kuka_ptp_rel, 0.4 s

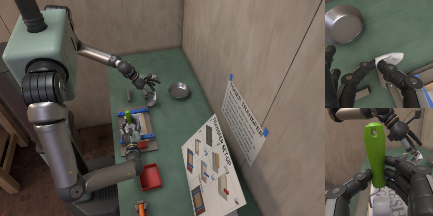R joints -4 37 -34 90 -55 40 86, 303 -32 139, 2 100 5, 100 -2 1, 16, tips 0 -18 144, 23 16 146, 0 16 146, -23 17 146. L joints -10 40 -27 122 -16 -55 125, 463 182 111, 60 -16 -78, -43 -89 -15, 0, tips 0 6 144, 23 -78 145, 0 -7 149, -23 -77 145. Torso joints 907. Base. Camera 343 -834 1108, 11 66 -74, 98 -20 -2

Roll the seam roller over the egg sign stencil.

R: GRIP(0.8)
L: PTP_REL {A1 5.71, A2 -6.40, A3 -4.89, A4 -12.86, A5 5.86, A6 4.89, A7 -7.42}
L: SET_thumb({thumb_x 0.0, thumb_y -1.5, thumb_z -1.0})
L: SET_middle({middle_x 0.0, middle_y 1.5, middle_z -2.0})
